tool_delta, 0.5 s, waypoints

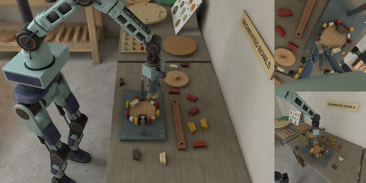R 74 919 965, 1 100 1, -71 1 -71, 23. Base. Camera 1042, 0 69 72, 100 0 0

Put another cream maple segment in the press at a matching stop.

R500516521499501501489
